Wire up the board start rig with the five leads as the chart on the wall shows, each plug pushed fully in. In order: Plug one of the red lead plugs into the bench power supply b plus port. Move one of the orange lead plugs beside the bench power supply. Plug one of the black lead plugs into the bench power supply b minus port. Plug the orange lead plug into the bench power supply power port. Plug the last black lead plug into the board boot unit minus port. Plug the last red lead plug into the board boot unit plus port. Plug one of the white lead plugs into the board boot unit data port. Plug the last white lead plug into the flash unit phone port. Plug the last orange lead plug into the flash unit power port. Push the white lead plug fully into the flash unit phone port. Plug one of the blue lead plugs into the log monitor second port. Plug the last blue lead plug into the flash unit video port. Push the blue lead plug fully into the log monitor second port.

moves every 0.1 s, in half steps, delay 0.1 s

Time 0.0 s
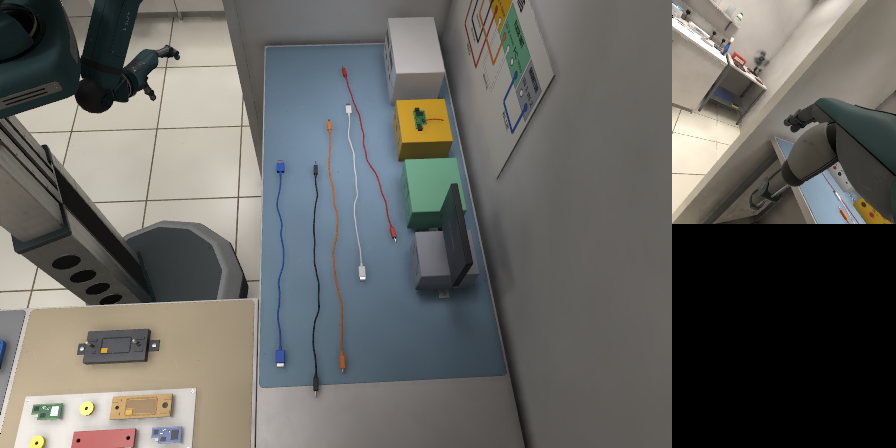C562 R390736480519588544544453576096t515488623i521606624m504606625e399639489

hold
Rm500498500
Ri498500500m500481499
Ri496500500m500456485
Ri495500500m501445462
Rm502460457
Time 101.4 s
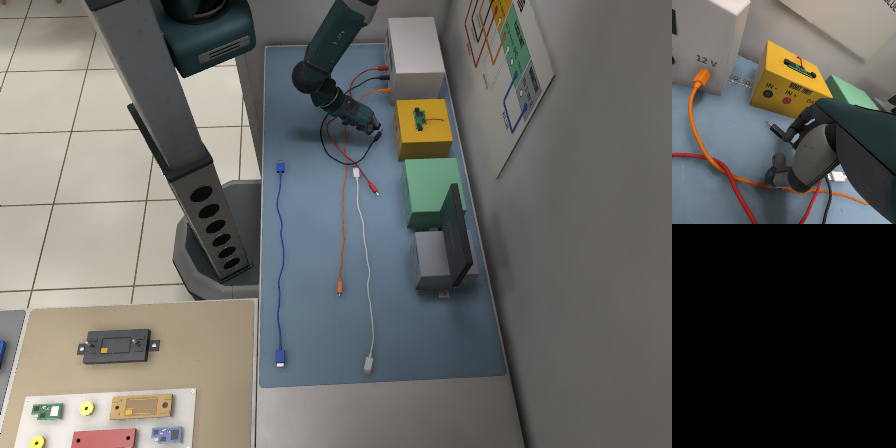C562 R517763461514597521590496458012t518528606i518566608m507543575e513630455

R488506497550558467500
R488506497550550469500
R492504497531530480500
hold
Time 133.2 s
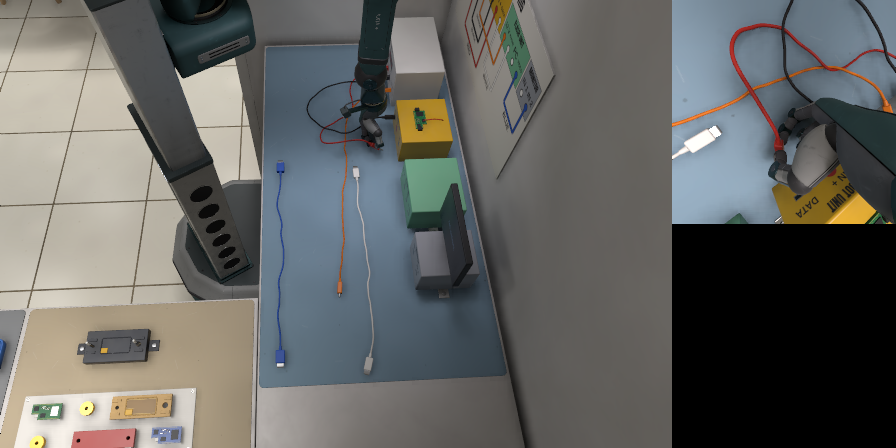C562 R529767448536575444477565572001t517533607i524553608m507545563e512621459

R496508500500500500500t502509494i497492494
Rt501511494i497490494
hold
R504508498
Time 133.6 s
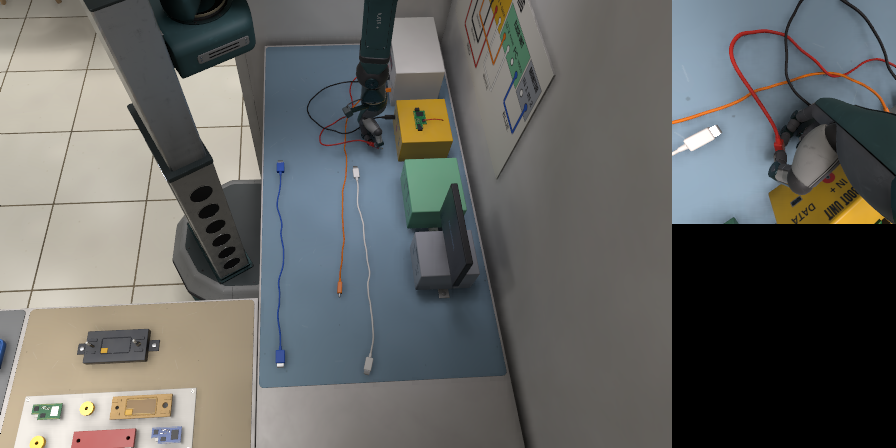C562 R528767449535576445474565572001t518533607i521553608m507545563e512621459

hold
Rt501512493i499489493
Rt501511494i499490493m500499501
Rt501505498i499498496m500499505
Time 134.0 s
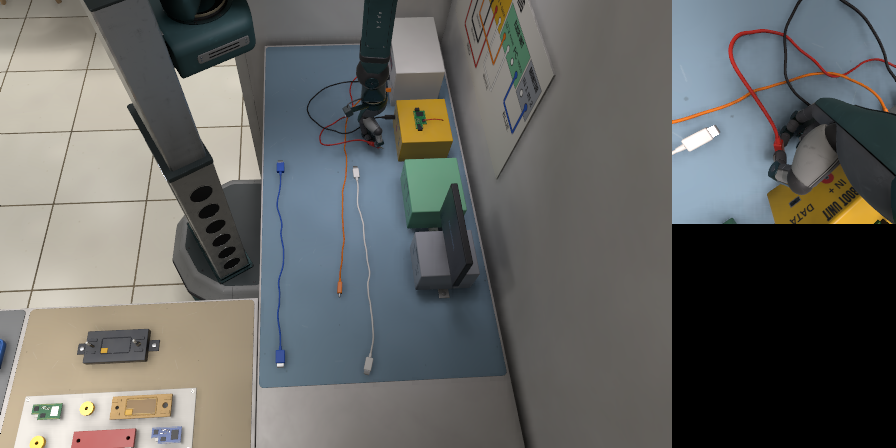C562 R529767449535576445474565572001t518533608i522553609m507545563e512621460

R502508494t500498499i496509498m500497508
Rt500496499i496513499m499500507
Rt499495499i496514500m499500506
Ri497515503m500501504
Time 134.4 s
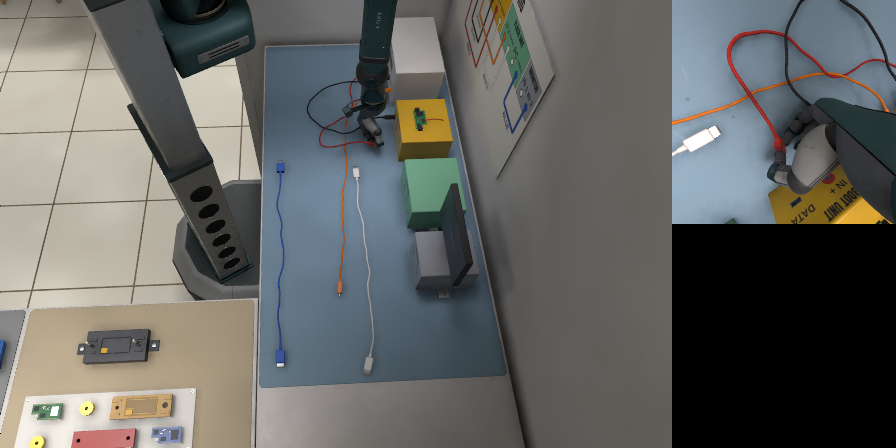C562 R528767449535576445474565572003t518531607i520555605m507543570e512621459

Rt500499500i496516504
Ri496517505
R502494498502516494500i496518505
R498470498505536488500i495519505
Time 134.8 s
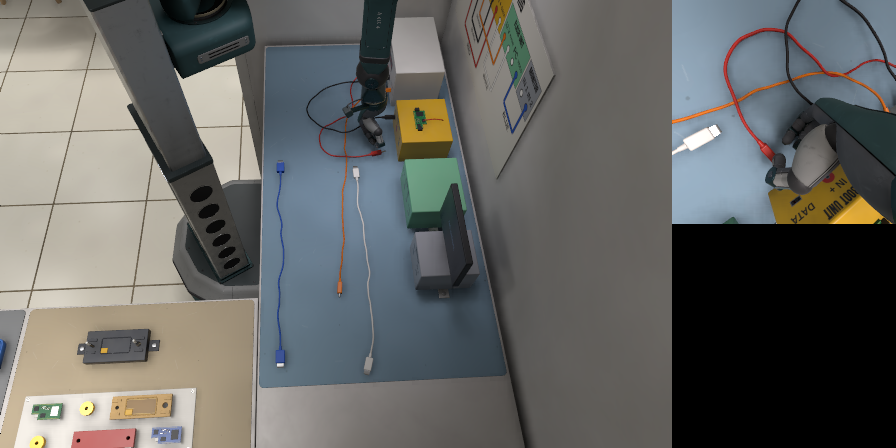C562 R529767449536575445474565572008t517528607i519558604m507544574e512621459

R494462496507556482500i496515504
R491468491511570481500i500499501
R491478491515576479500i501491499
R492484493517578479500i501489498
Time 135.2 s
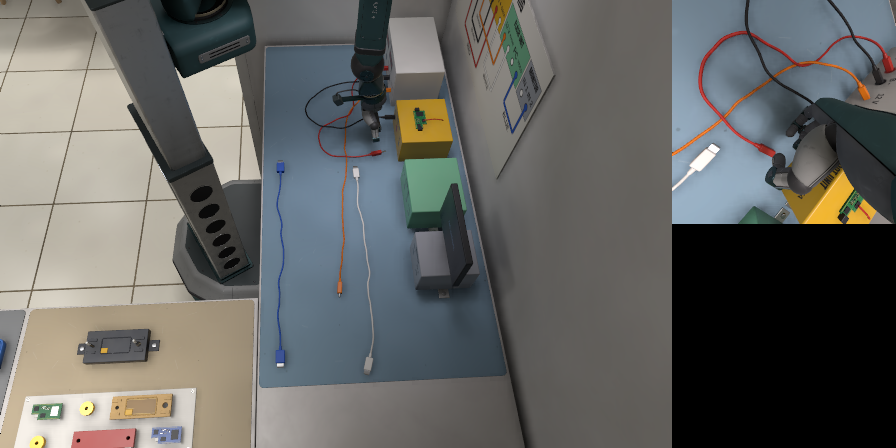C562 R527760448521576438509561579017t517528607i516576610m507544574e510614459

R490488495521576479500
R490490495522574477500i500497499
R490492495526574478500
R488494497528574478500
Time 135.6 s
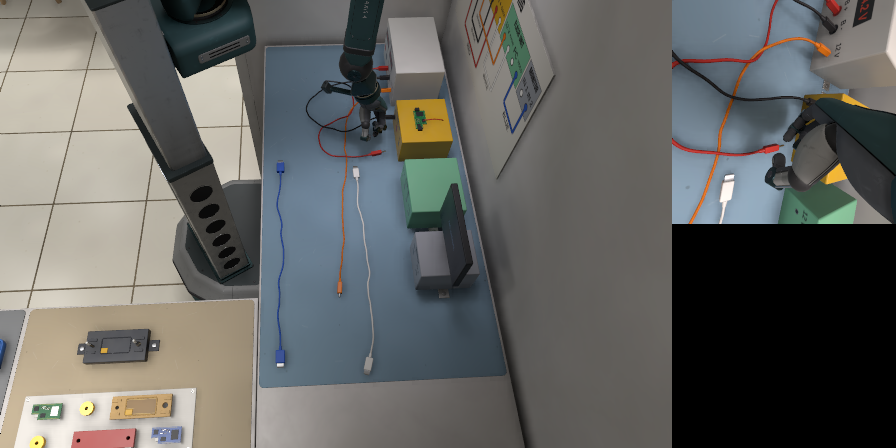C562 R524757448499583445561544566012t517528607i517566608m507544574e509611456

R488498497530572478500
R488500497530570476500
R488502497532568474500
R490504497534568474500
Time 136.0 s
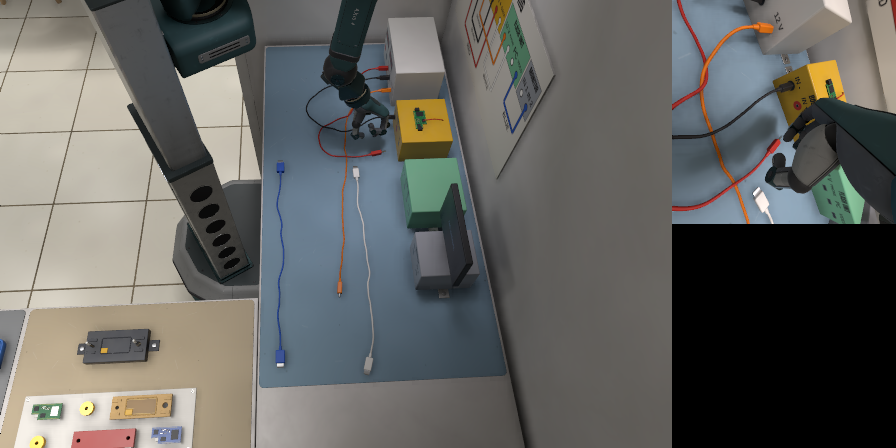C562 R521757448490594468594520528012t517528607i517566608m507544574e509613452

R488508497536568474500
R488510497538566473500
R488512497540564473500
R488514497542562471500
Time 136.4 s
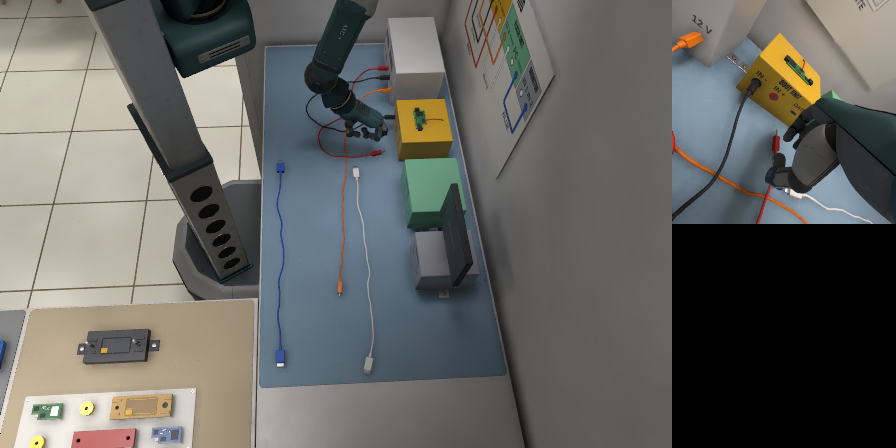C562 R519758449501600498598499480012t517528607i517566608m507544574e510620447

R488516497544560469500
R488516499546558467500
R488516499548556467500
R488516497550554465500
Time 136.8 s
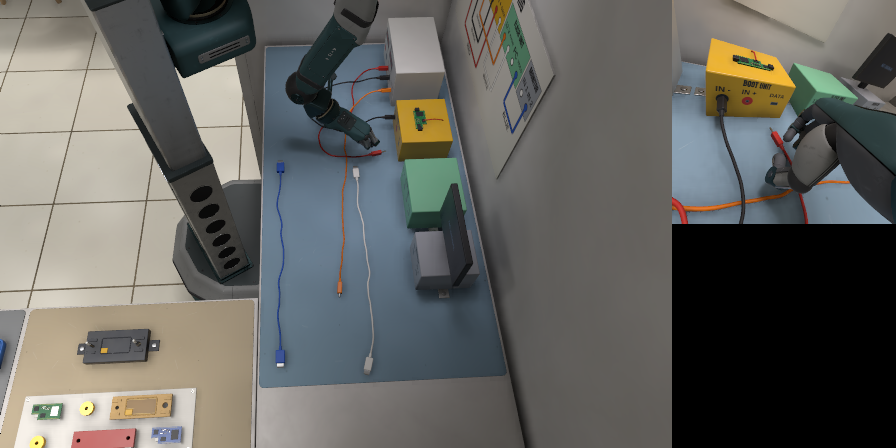C562 R518761449529593524577492437012t517528607i517566608m507544574e512634443

R490512497540540473500
R496506498519518487500
R498502500504504496500
hold
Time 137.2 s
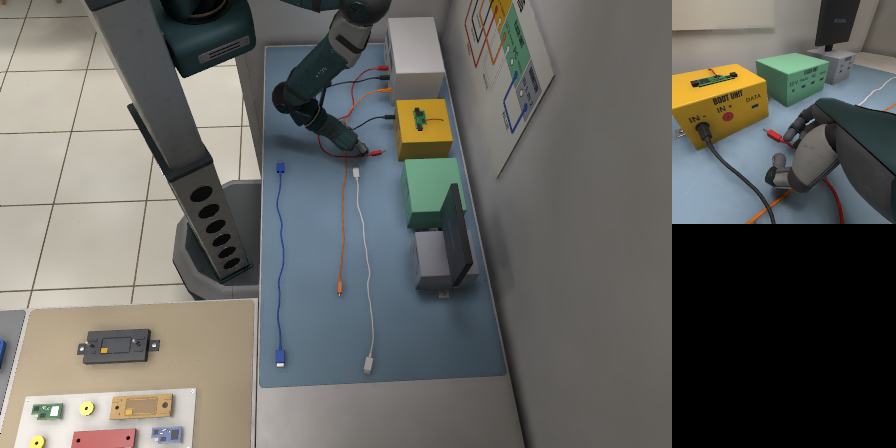C562 R517763450553577535555500417012t517528607i517566608m507544574e512647442

R500500500500500500500
hold
R513504491500502500500t500500499i500499499
R532512476500504500500t500504498i501495498m500500499
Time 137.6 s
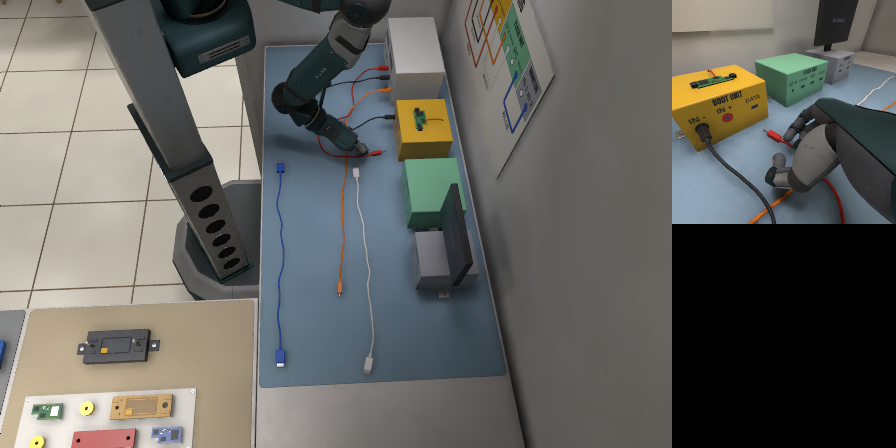C562 R517763449554576535555500416012t517528607i517566608m507544574e512647442

R538520473500504500500t500501499i500498499m500499500
R530526478500504500500t501505498i501494498m500500498
R517526487t500500501i500499500m500500501
R504526494t500504499i500496499m500500499
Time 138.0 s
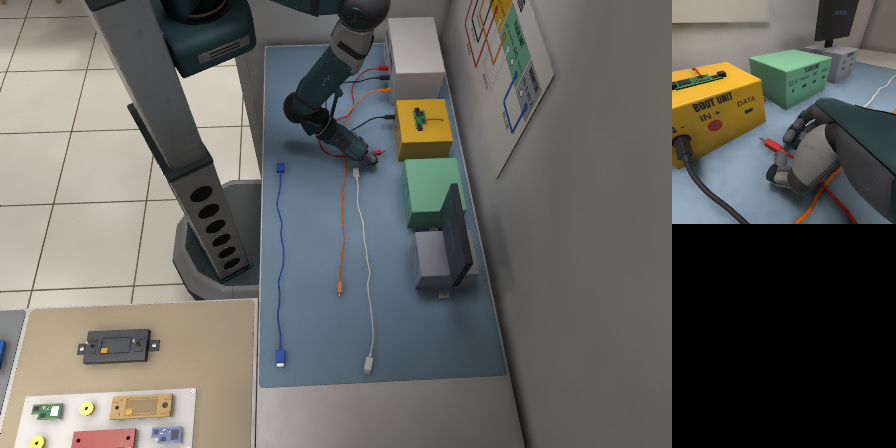C562 R524768445555576534552500415006t518531605i518561606m507544573e511648440

R500518498t500499501i500501501m500500501
R500508498i500502502m500500501
hold
Ri499502501
Rt499499501i499502501
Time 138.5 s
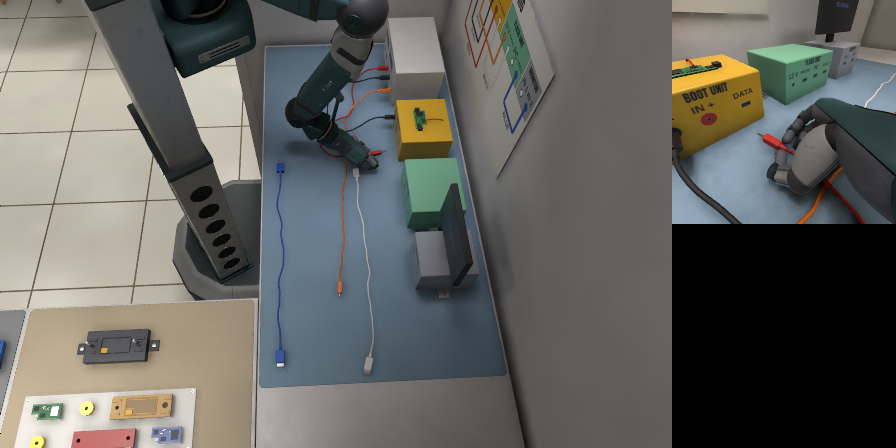C562 R525771444555576534552500415006t518532606i518561607m507544574e511651439

Rt500504501i500496501
hold
hold
Rt500503500i501495500
Ri500495500
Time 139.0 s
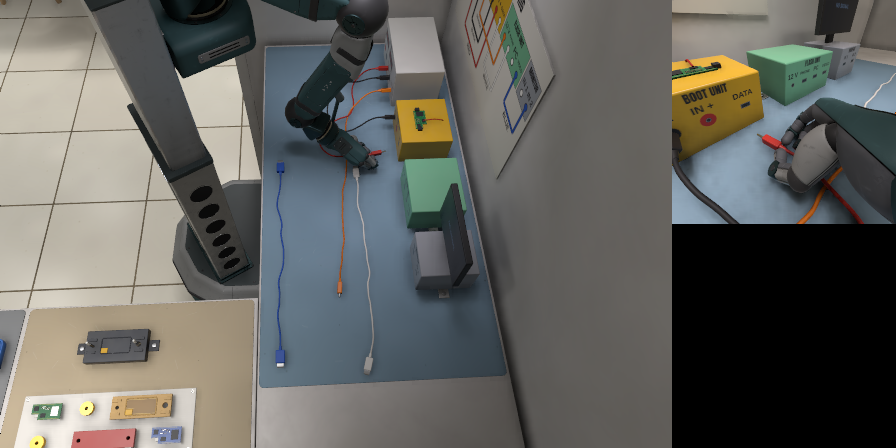C562 R525771444555576533552500415001t518535607i518559608m507544574e511651439

Rt499497500i500497500
Rt500503497i501495497m500500499
Rt501510493i502490493m500500497
Rt502517490i504485490
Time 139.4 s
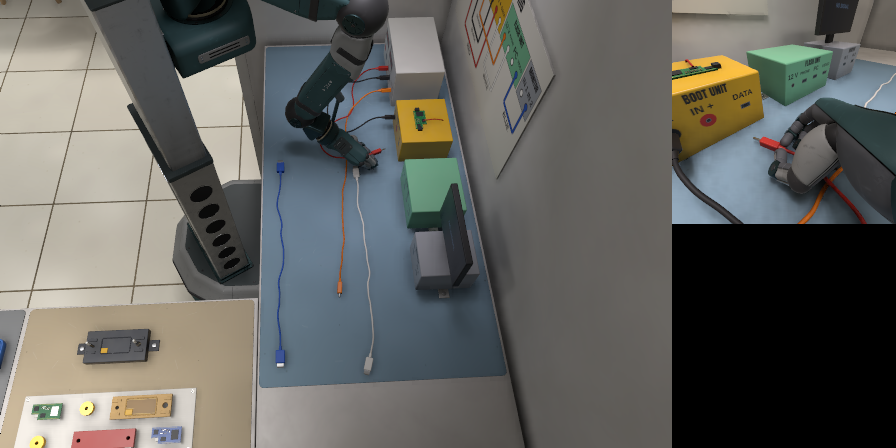C562 R525771444555576533552500415000t518535606i519555608m507544574e511651439

R498502502i503485490m500500497
Rm500500497
Ri503484489m500500497
Ri503484489m500500497
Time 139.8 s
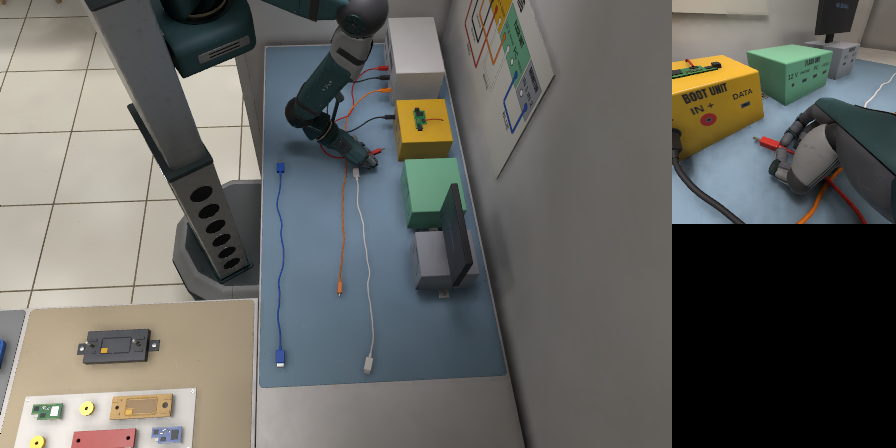C562 R525771444555576533552500415000t518535606i519556608m507544570e511651439

Rm500500497
hold
R500496504504502502500m500500497
R501488510512506503500
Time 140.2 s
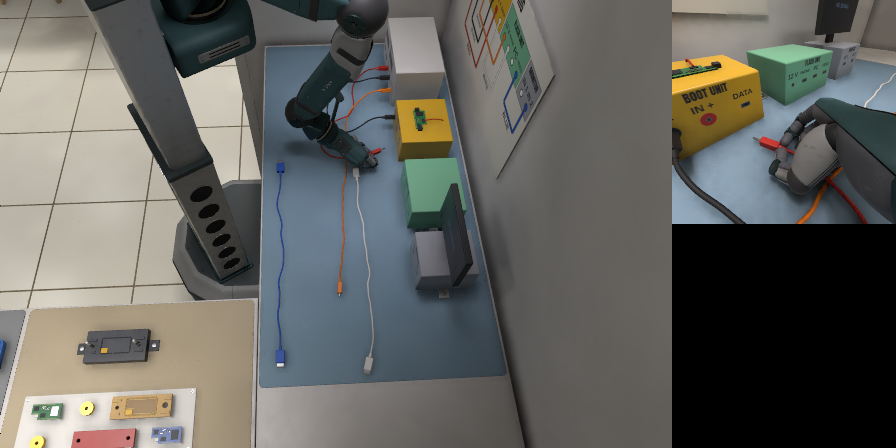C562 R525771444555576533552500415000t518535606i519556608m507544566e511651439

R501482516520510503500t501515491i503485490m500501498
R501478518526514506500t500511494i502489493m500501498
R501478520530516506500t500507496i501492495
R500480522530518506500i501492495
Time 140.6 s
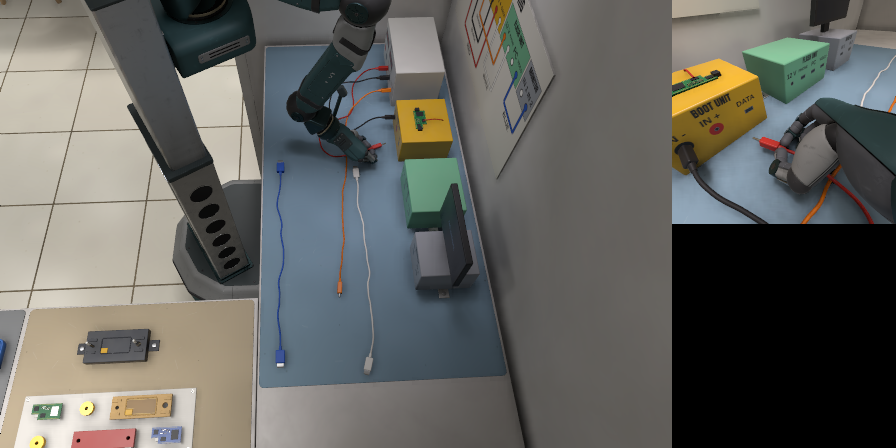C562 R525767447556573540546513412000t518535606i519556608m507545563e512645441

R500484524530518508500
R500486524528518508500t501508496
R500486524527520510500
R502488524527520510500
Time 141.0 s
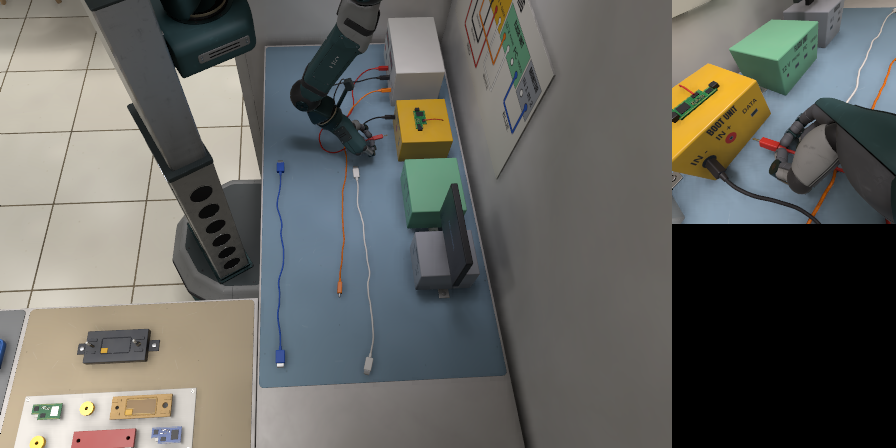C562 R525763452558566547532535412000t518535606i519555608m507545563e513638446

R504492524527520510500
R508496525525522512500
R511498521519516509500
Rt501509496i502491495
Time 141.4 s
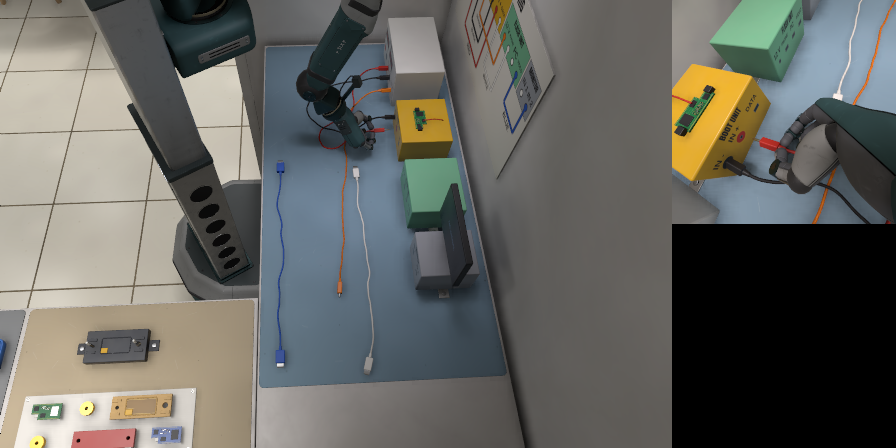C562 R526761458562561550514554417000t518535606i519555608m507545563e513632452

Rt501508496i502492495
hold
hold
hold
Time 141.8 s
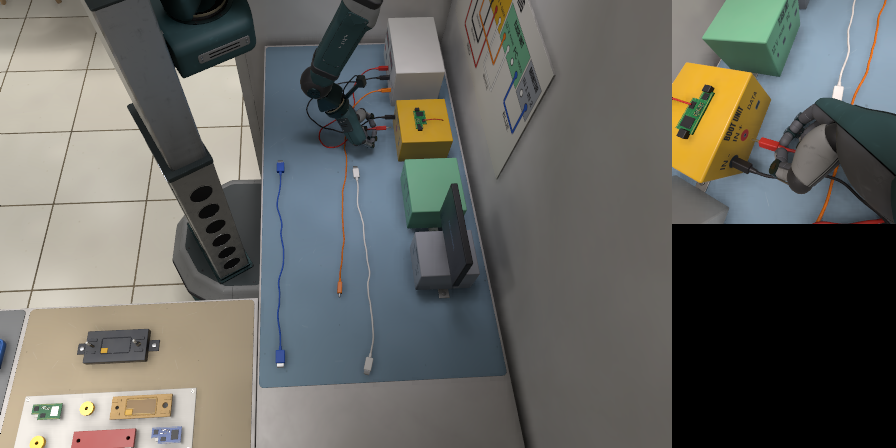C562 R527761459562560551511558419000t518536606i519556609m507545563e513630453

R512500501506506502500
R522502502510510505500
R522502503
R516500501
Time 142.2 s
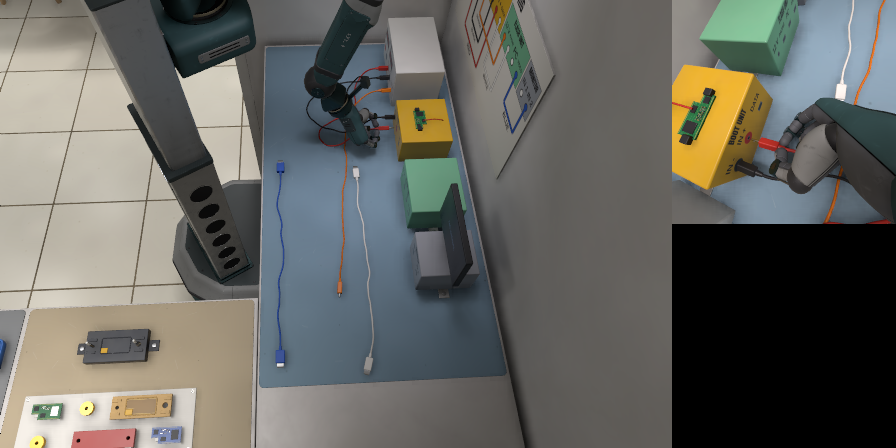C562 R529761459563559550507561421000t518536606i520556609m507545563e513629454

hold
R504500500500500500500t500509496i501491495
Rt501511494i502489493
Rt501512493i502488492
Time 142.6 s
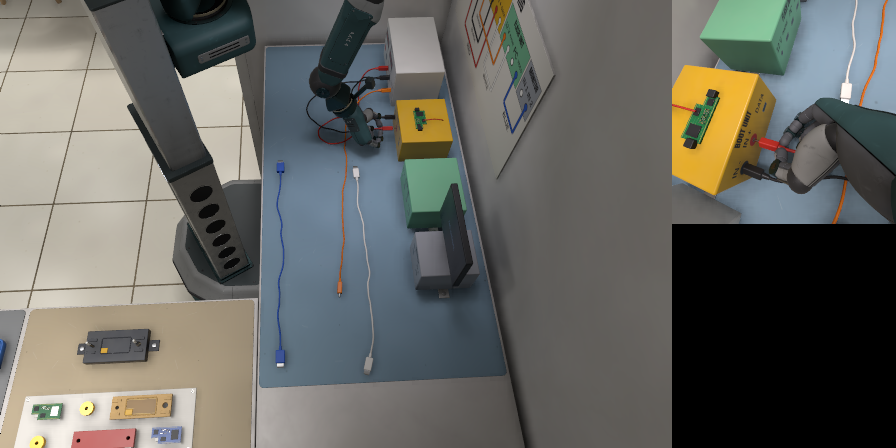C562 R531761459563559551506561421000t518536606i519556609m507545563e513628454

Rt502514492i503486491
Rt503516490i504484489
R506498500t503517490
R510498501500498500500t502517490i504483488
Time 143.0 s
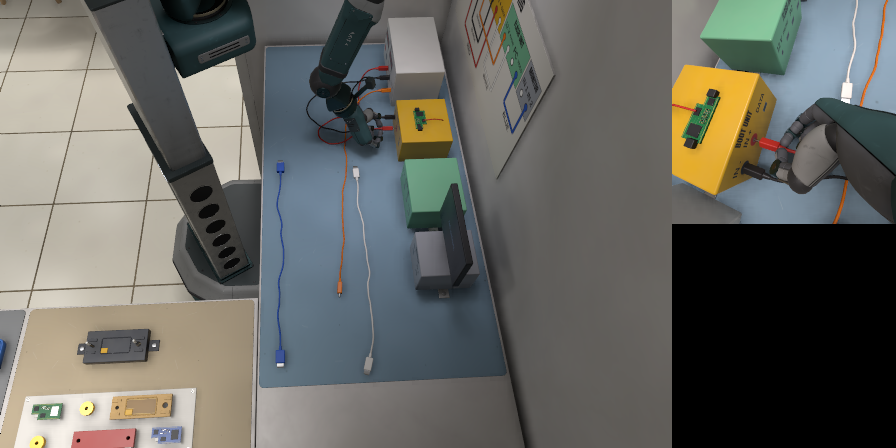C562 R531761459563559551506561421000t517536606i518556609m507545563e513628455

R514500501
R516500501498498500500
R516498501498498498500
R518498501498498498500
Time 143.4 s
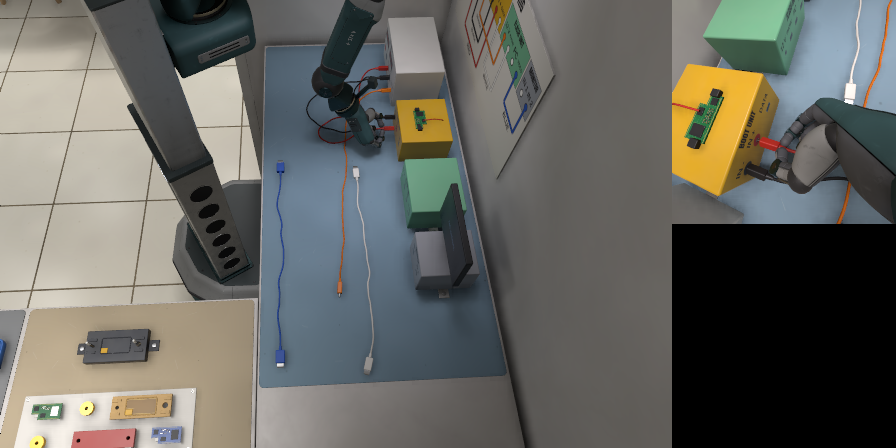C562 R532761460562559551507561421000t518536606i518556609m507545563e513628455

hold
R516498501
hold
hold
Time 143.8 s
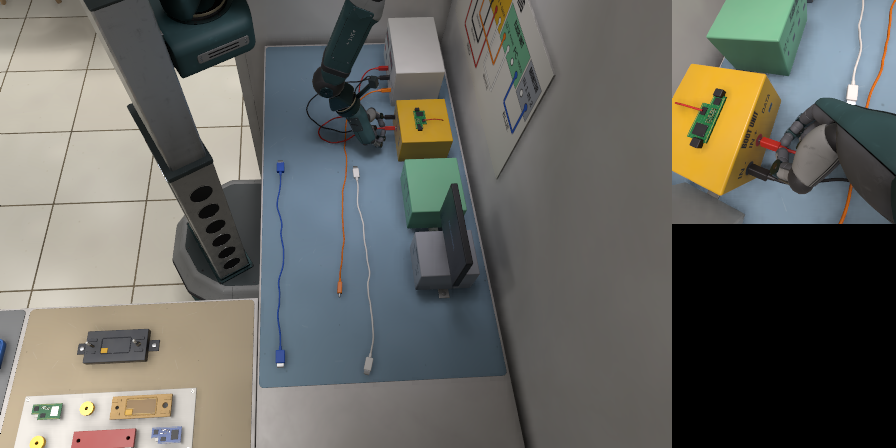C562 R533761460562559551507560421000t517536606i518556609m507545563e513628455

R518500501
R522500502
R522500502
R520498501
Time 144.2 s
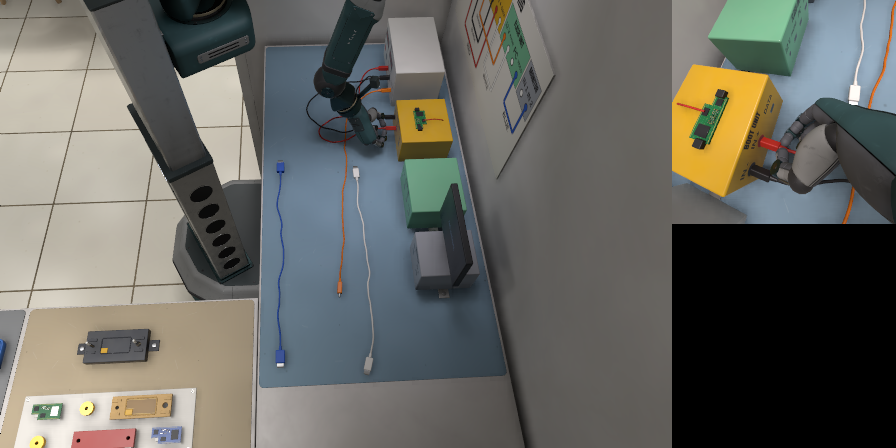C562 R534761460562559551508560421000t517536606i518556609m507545563e513628455

hold
hold
hold
R506500500
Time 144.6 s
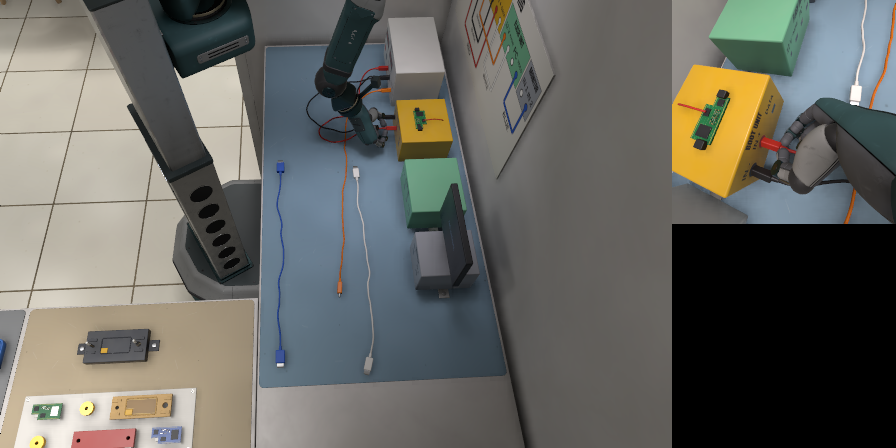C562 R534761460562559551507561421000t516536605i518557609m507545563e513627455

R496500502
R496500502
hold
hold
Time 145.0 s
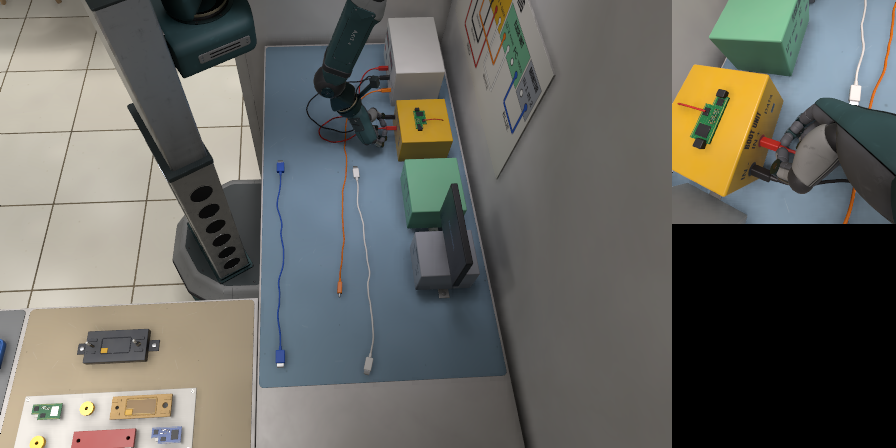C562 R534761460562559551508560421000t517537606i518556609m507545563e513628455

hold
Rt501508496i502490495
Rt500501500i500499500
Rt500498500i500502500
Rt500495501i500505499
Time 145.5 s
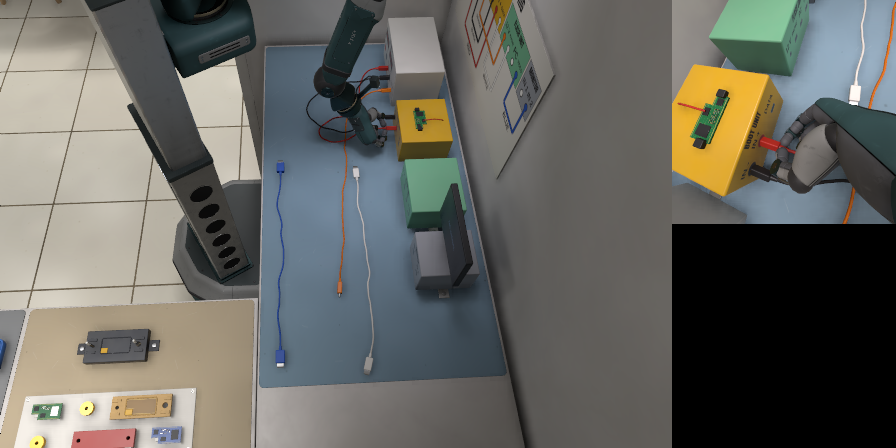C562 R534761460562559551508560421000t517537606i518556610m507545563e513628455

Rt500492501i499508499m500499503
Rt500496500i499506499m500499507
Ri499503499m500498507
Rm499500506
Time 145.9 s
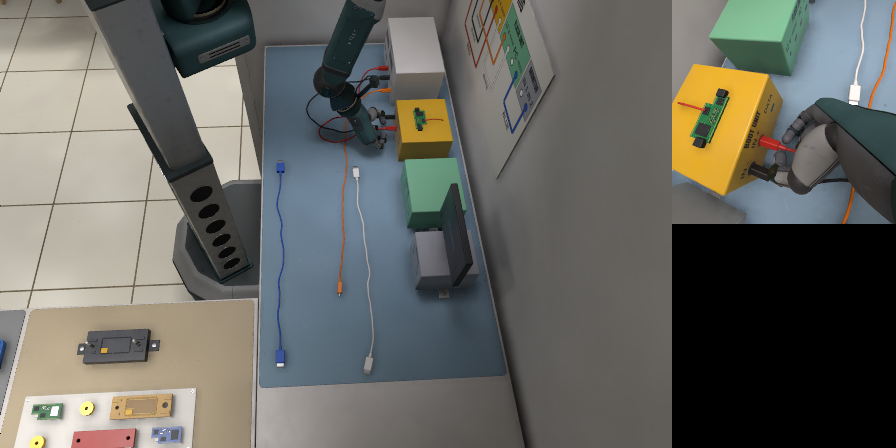C562 R534761460562559551508560421008t517530607i518563608m507544566e513628455

R482492493500504500500i500499500m499500505
R455478479500508500500
R451476477500508500500
R475486488
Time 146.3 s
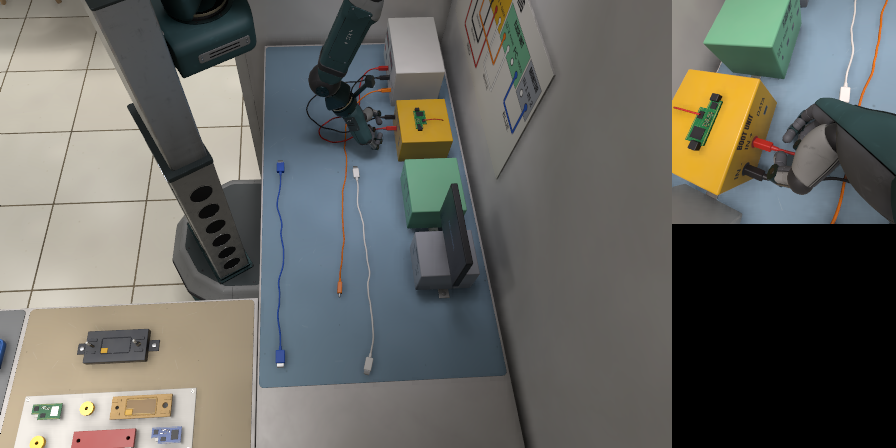C562 R529759458564559549506560420007t517531606i518564608m506543573e513626453

Rm500501501
hold
hold
R472490472490494501500t500498500i500501499
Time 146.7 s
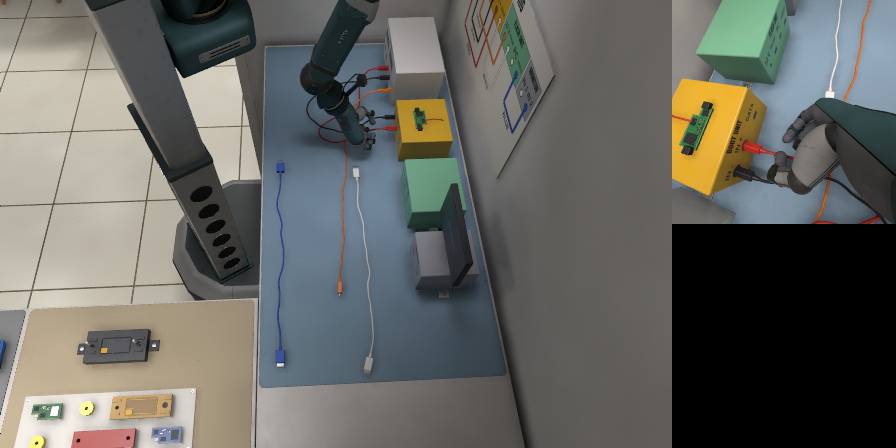C562 R526757456564559548504560420008t517531606i518564608m506543574e512625451

R448484446478486502500
R452492437466474506500i500501500
R470504438459462509500
R476510438455458511500
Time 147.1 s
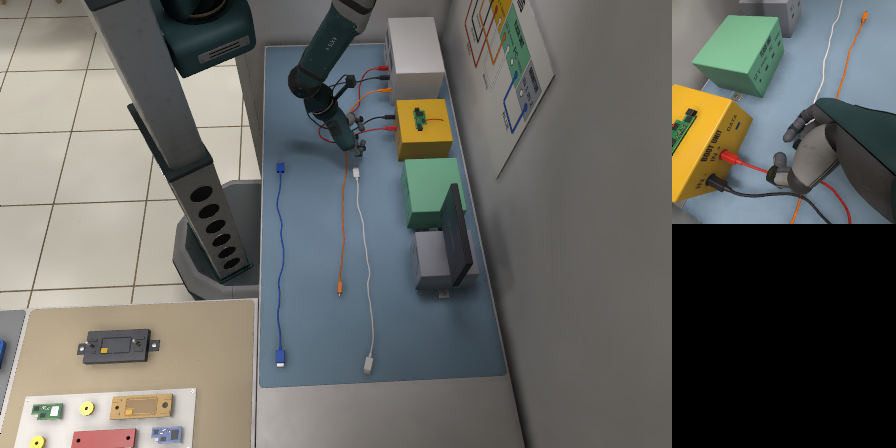C562 R518755447558568545512547413010t517529606i518565607m506544574e509625441

R478510438455456513500
R478510438457456517500
R478510438457456517500
R478510440459456519500
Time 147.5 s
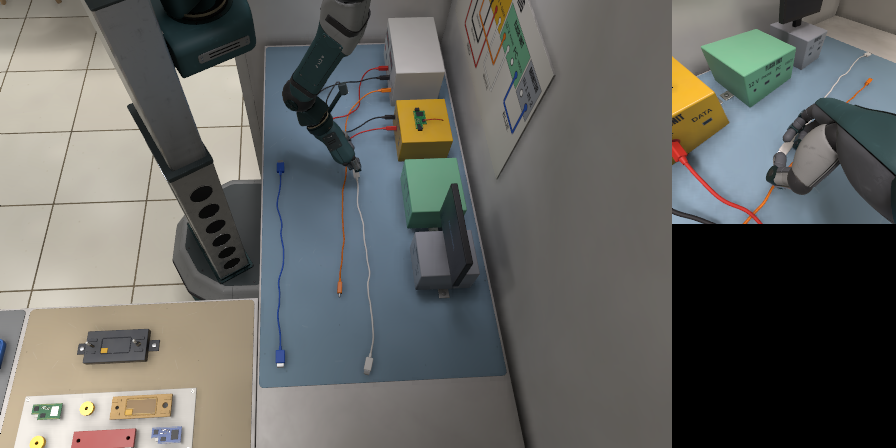C562 R512758434536587535539520410010t517529606i518565608m506544574e504625428

R478508442458456521500
R478508442460456521500
R480510444460456521500
R480510444460454523500
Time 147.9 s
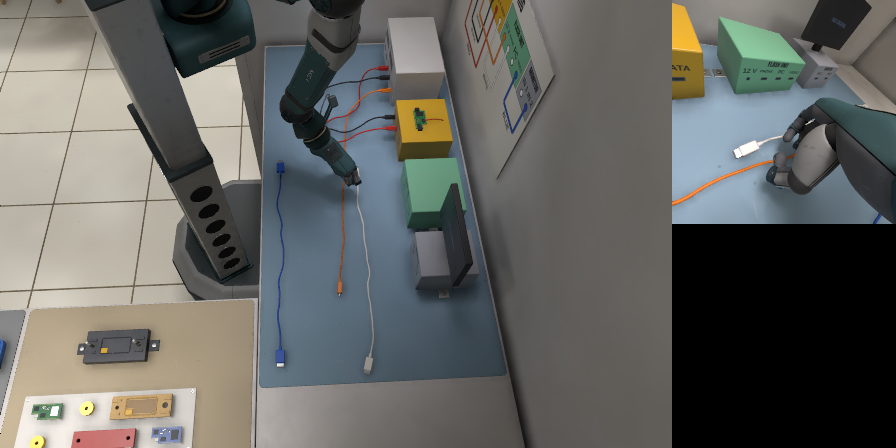C562 R507761420513598514565502424010t517529606i518565608m506544574e498624418

R480508444462454525500
R480508444462456525500
R481508451464458524500
R488504469479474515500
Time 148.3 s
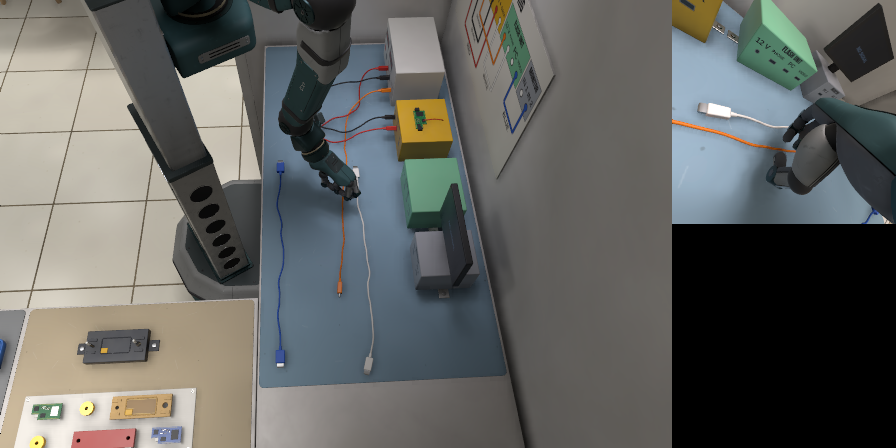C562 R502763407495599487587498451010t517529606i518565608m506544574e494625412

R495500488492492505500
R498500498
hold
R504502500500500500500
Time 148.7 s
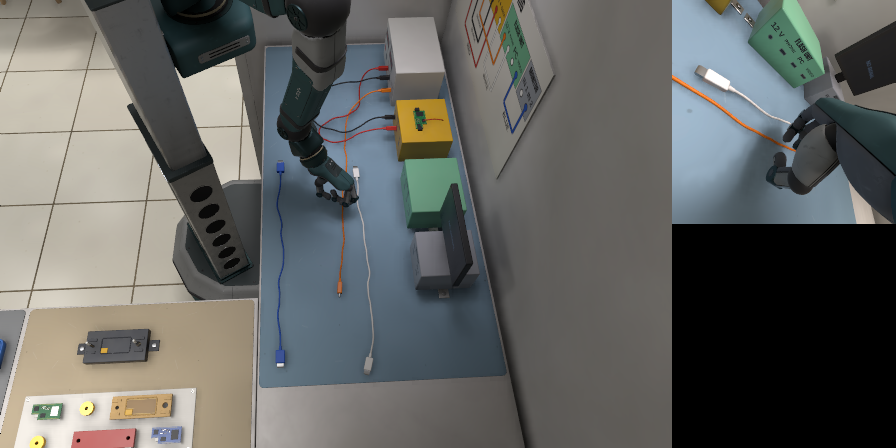C562 R500763403490597476592500461010t517529606i518565608m506544574e492626410

R518516501500496500500
R530532502500494500500
R524538502
R512532501500498500500
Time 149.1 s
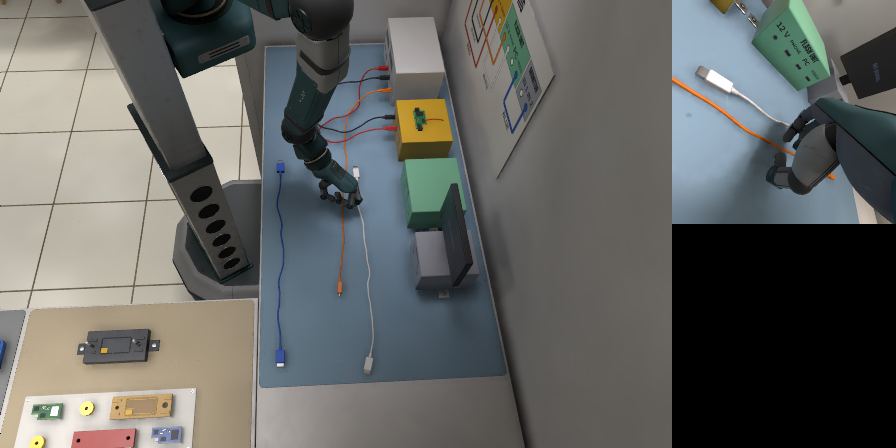C562 R503767403491597476593500464010t517529606i518565608m506544574e494629411

R502518502
hold
hold
R500504502
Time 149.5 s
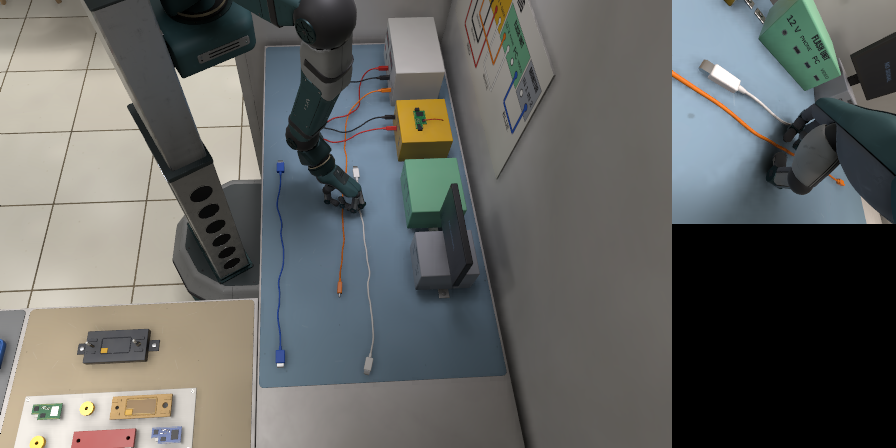C562 R505771403491597476593500464010t517529606i518565607m506544574e495633411

Rt500505500i500496501
hold
Ri500496501
Ri500495500
Rt500501500
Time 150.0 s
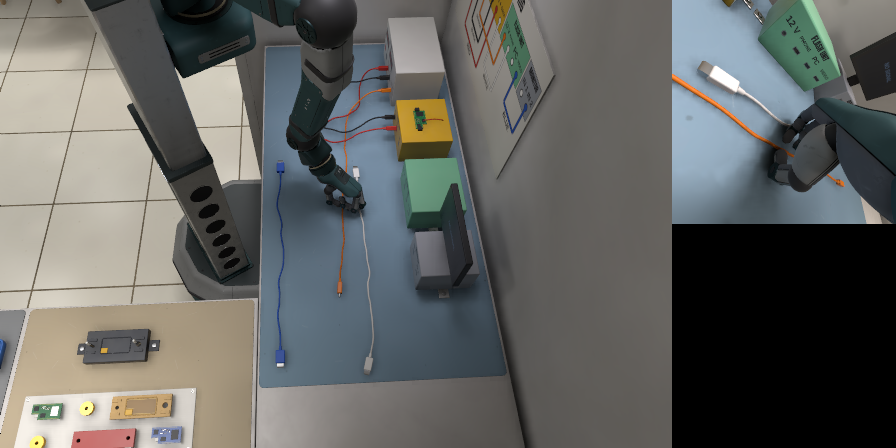C562 R505771403491597476593499464005t517533606i518563608m506544574e495632411

Rt500501500i500495500
Rt500497500i500496500
Ri500496501
Ri500496501
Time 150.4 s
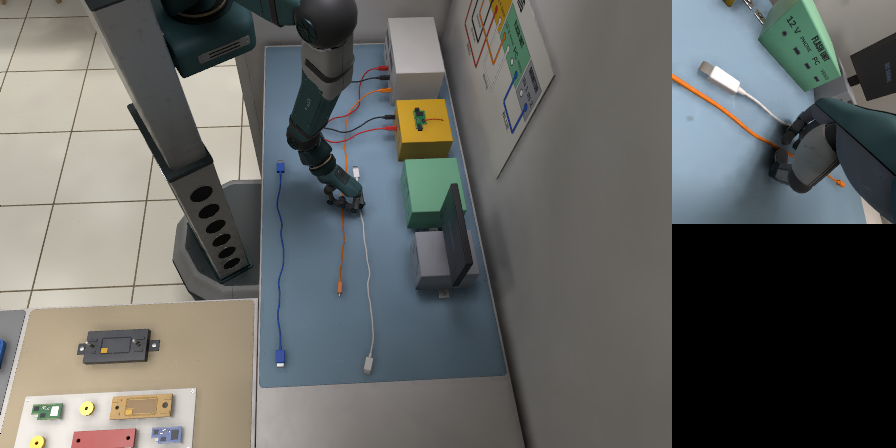C562 R505771403491597476593499464003t517533606i518559607m506544574e495633411

Ri500496501
Ri501495500
Ri500498500
Rt501503499i501498499m500500499
Rt501507497i501495497m500500497
Rt501509496i501492496
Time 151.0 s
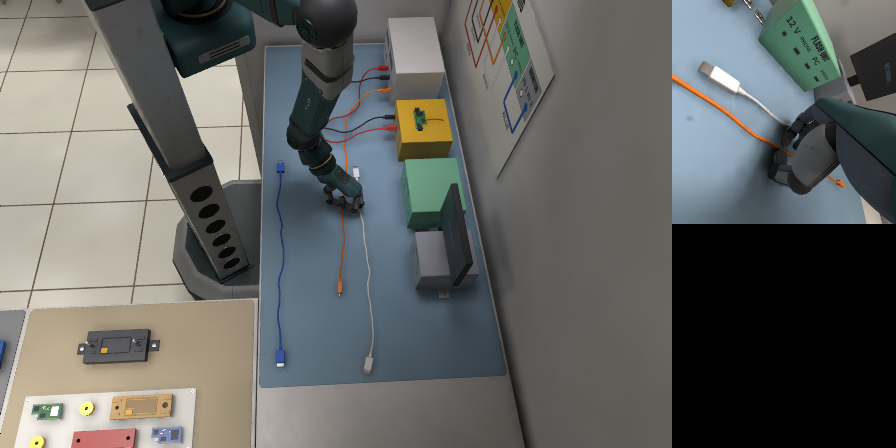C562 R505771403491597476593499464002t518533606i519556607m506544574e495632411

Ri501493497m500500497
Rt501505499i501495499m500500497
Rt500504499m500500497
Rt500505498i501495498m500500497
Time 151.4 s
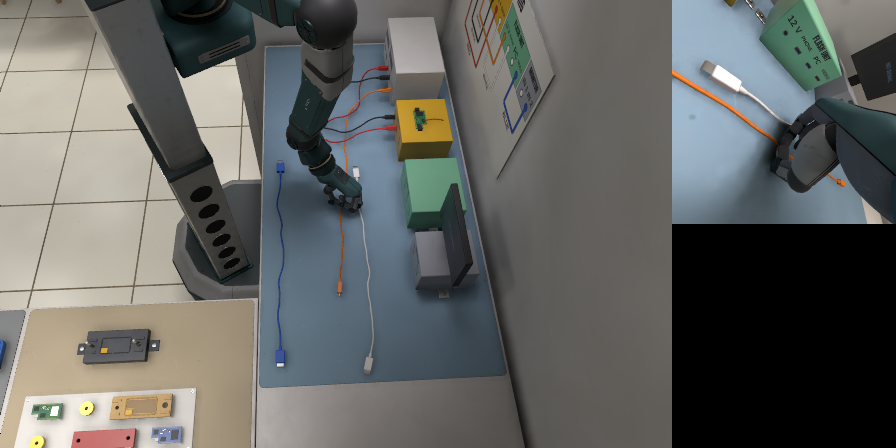C562 R505771403491597476593500464000t518539604i520552606m506544569e495633411

Ri501494498m500500497
Rt500506498m500500497
Rm500500497
Ri500493497m500500497
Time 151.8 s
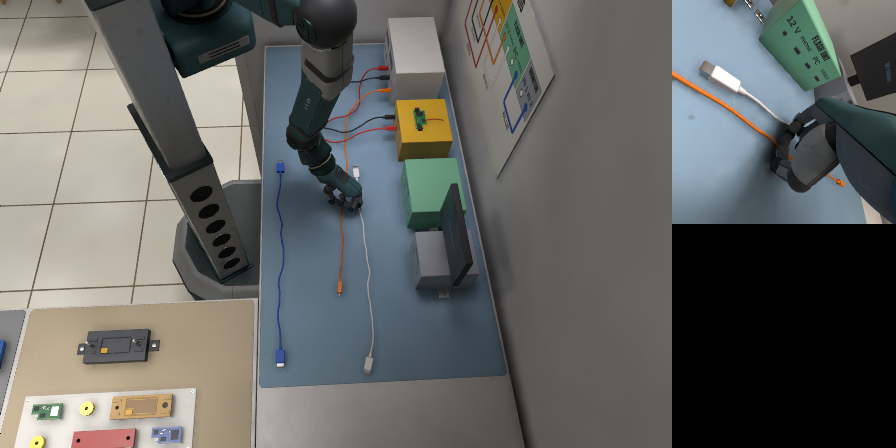C562 R505771403491597476593500464000t519539605i520552606m506544566e495633411

R496504502m500501498
R484498505500502500500t500507497
R467492512
R450492521500504500500i502492496
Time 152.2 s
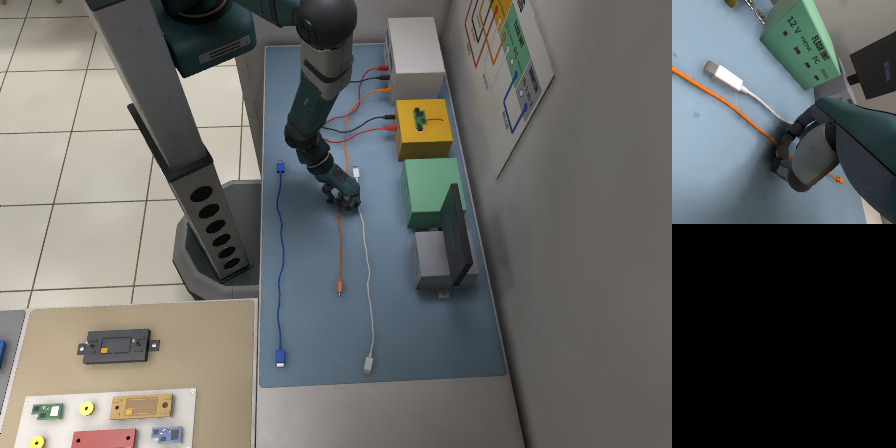C562 R503770404491597476593500464000t518539606i519551607m506545563e495632411

R440494524500506500500t500505497i501494497
R434498526500508500500t500503498i501496498
R434500526500510500500
R432504525500510500500
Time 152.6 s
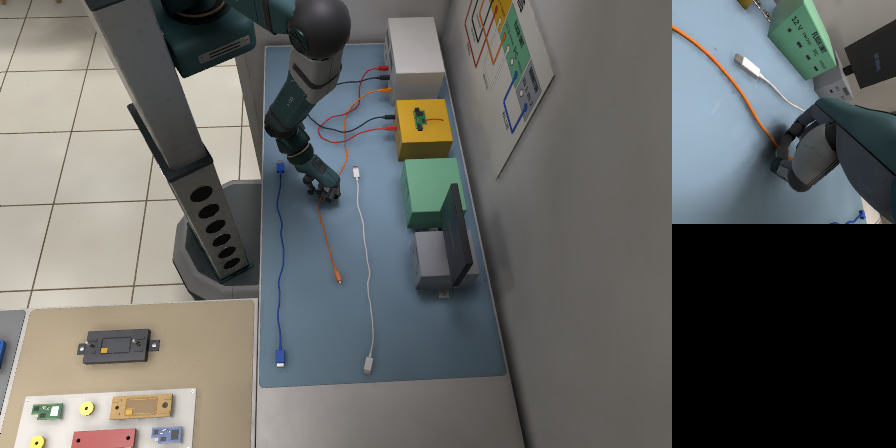C562 R490769410490597476591500459000t518539606i519551608m506545563e492635408

R438506524500510502500
R461504515
R486502505
hold
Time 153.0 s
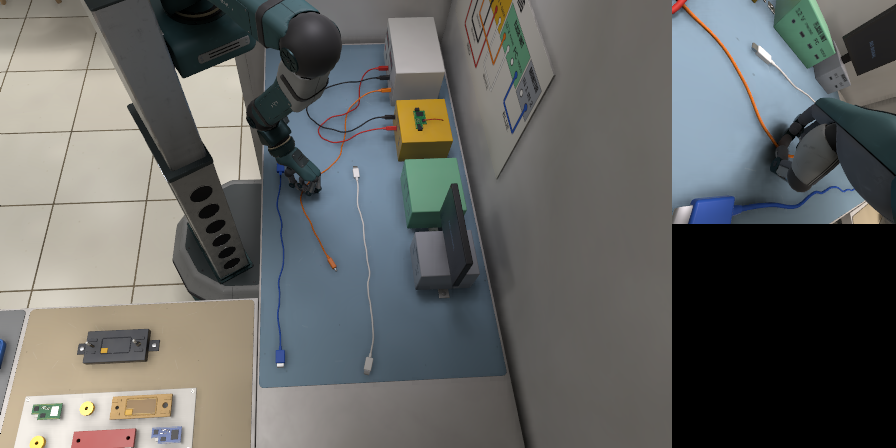C562 R479770414488597477589500454000t518538606i520551608m506545563e489641404

hold
Rm500500501
Rt500500499i500502499m500499503
Rt499492500i498511500m500500506
Rt499487501i498515500m500501507
Ri498515501m500500508
